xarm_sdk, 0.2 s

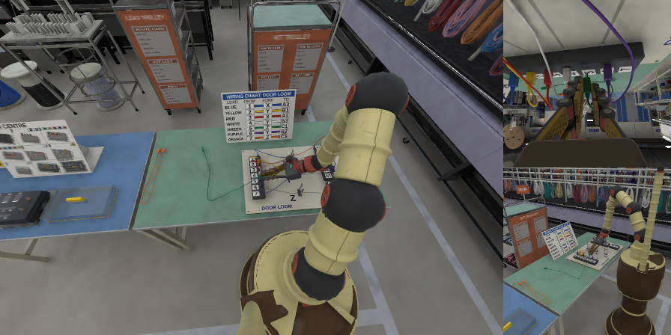R 479 5 93, 23 80 -55, -96 27 -1, 12. Base. Head -13 57. Camera 46 174 895, 52 -12 -84, -22 -98 0
arm.set_servo_cartesian([478.6, 4.9, 92.7, -179.4, 56.8, -105.2])
arm.set_gripper_position(75)
base.move(0.0, 0.0, 0.0)
head.move(-12.5, 57.2)

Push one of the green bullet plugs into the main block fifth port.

arm.set_servo_cartesian([478.2, 6.4, 93.2, -179.5, 56.9, -105.2])
arm.set_gripper_position(0)
base.move(0.0, 0.1, 0.0)
